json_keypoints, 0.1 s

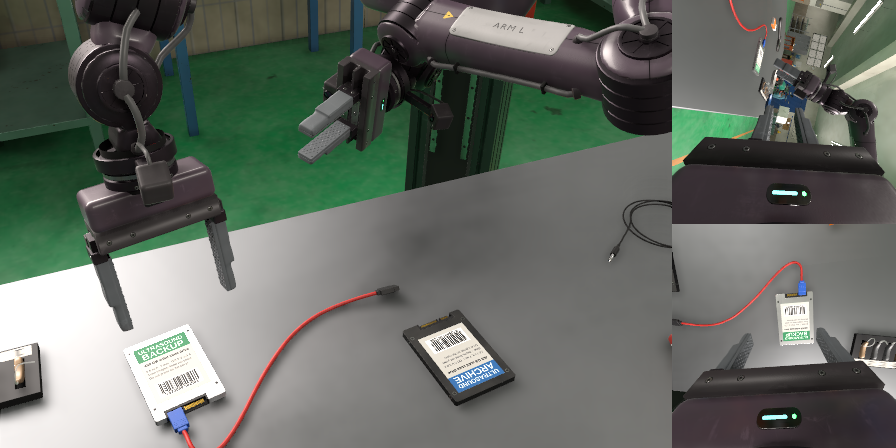R 664 -69 80, 15 23 -96, 82 -57 0, 92. L 425 -41 121, 97 -23 -8, 11 12 99, 30. Camera 1036 267 560, -70 -32 -64, -41 91 0
{"right": {"points": [645.4, -96.6, 195.2, 618.1, -37.1, 80.1, 709.9, -101.3, 79.6]}, "left": {"points": [308.4, -14.1, 131.1, 427.6, -38.5, 145.8, 422.0, -44.4, 96.4]}}

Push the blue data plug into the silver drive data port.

{"right": {"points": [640.7, -98.5, 200.6, 612.9, -39.0, 85.6, 704.7, -103.3, 84.8]}, "left": {"points": [308.7, -13.7, 131.1, 428.0, -38.0, 145.7, 422.3, -44.0, 96.4]}}
